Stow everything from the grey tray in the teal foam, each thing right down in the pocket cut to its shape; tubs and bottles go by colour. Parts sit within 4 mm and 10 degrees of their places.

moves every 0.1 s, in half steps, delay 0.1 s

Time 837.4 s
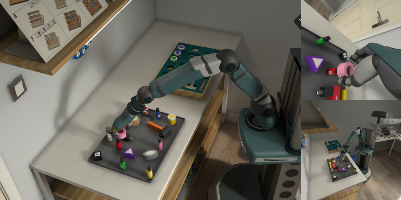C541 R450803545481594528416499445039t515519624i521573626m504572625e563726562

R570494594501516497500
R568498594501516497500
R571502595500518500500
R572502597500518500500
R572504597501520497500
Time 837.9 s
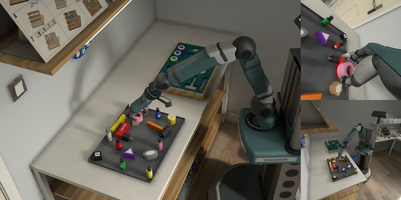C541 R471802570486594530409499460039t515519624i521573626m504572625e584716570

R569504596501520497500
R570504598499522498500
R570502598500522500500
R570502598500524500500
R570502598501524497500
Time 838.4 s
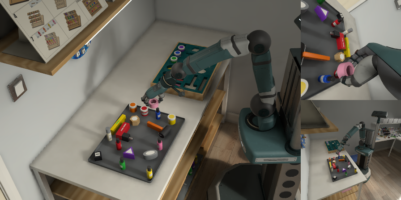C541 R487802591491594532403499476039t515519624i521573626m504572625e595713572

R570502598501526497500
R572502599502526499500
R572502599500528500500
R572502599500528500500
R570502600499530498500
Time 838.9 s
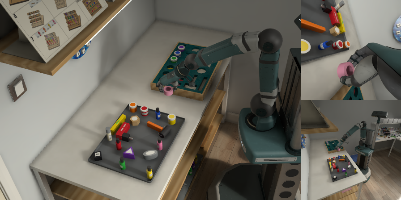C541 R507803617500595533400499501039t515519624i521573626m504572625e608711572

R573502601501530497500
R573502601502530499500
R573502601502530499500
R573502601502532499500
R573502601499530498500
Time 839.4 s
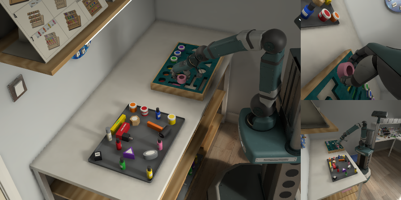C541 R525804641508595531404499527039t515519624i521573626m504572625e610711571

R576502602499530498500
R575504600502530499500
R574506599502530499500
R574510597502528499500
R566524587502524499500
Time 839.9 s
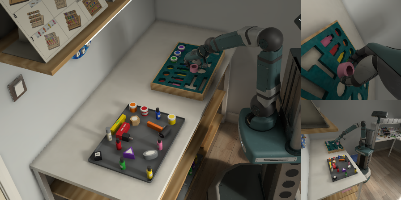C541 R543805664516595528414500551039t515519624i521573626m504572625e607711576

R555540574502520499500
R537548550500514500500
R520546527
R510532509
hold
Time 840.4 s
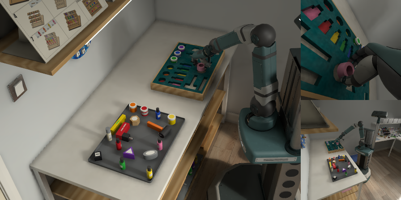C541 R551815674519595526420500560039t515519624i521573626m504572625e603713584

hold
Rt499510498m501497499
hold
hold
R498500501500500500500
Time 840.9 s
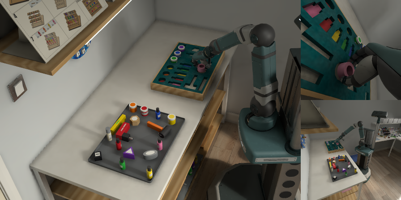C541 R552816675519595526420500560039t514519624i521573626m504572625e602713585

R498502501499504503500
R498504501498506505500
R500506500499506504500t502510499
R500508500
R500512500
